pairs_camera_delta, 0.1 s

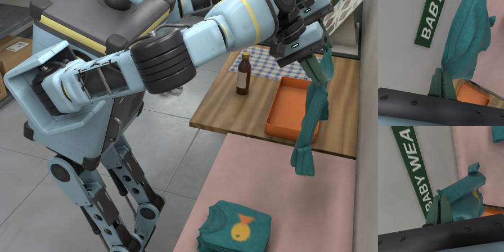R 299 -106 936, 57 77 30, -75 34 57, 3. L 367 -216 1083, 52 84 16, -79 39 48, 3. Base. Camera 1703, 0 -80 -60

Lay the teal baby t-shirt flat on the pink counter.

R: position x=+18 y=+17 z=-1 rotation rx=-2.5 ry=-0.3 rz=+0.4 grip=-3 | L: position x=+19 y=+16 z=+1 rotation rx=-0.6 ry=+0.0 rz=-0.1 grip=-3 | base forward=+0 left=+0 turn_left=+0.0
